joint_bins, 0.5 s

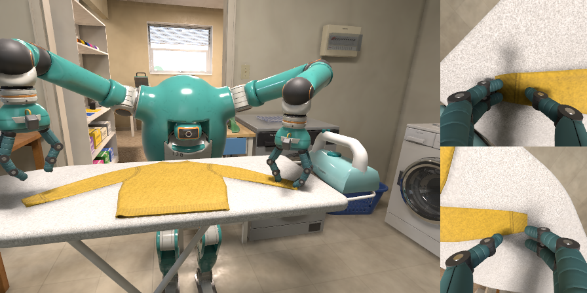R joints -30 133 59 82 -62 85 -106, 520 -382 956, -1 1 -100, 61 -79 -1, 33, tips 0 -26 146, 12 25 147, -12 25 147. L joints 133 72 -102 95 -70 78 -86, 549 229 897, 1 -1 -100, -67 -74 0, 33, tips 0 26 145, 12 -24 146, -12 -24 146. Torso joints 368. Camera 1115 -94 1165, -94 22 -28, 22 98 2

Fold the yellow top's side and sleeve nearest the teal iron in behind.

128 128 128 128 128 128 128 68 128 128 128 128 128 128 128 128 128 129 128 128 128 128 129 128 36 128 122 128 128 135 128 128 135 128 128
